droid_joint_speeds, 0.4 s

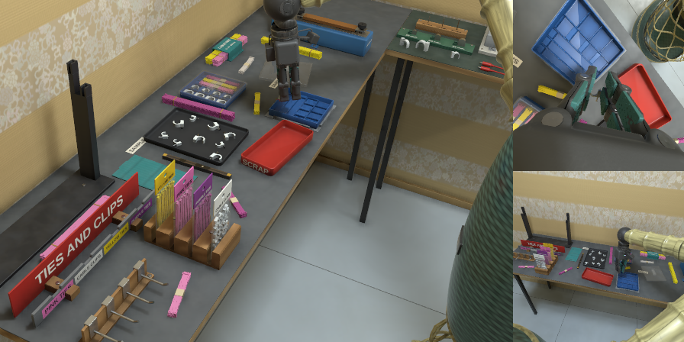R joints 145 48 31 108 -56 -80 12, 654 -358 88, -17 -5 -98, -40 92 3, 19. Torso joints 432. Base. Camera 343 949 841, 22 -77 -60, -94 -33 8

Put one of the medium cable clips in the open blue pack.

[0.23, 0.25, -0.34, 0.06, 0.04, -0.07, 0.67, 0.88, 0.000, 0.000, 0.000, 0.000]
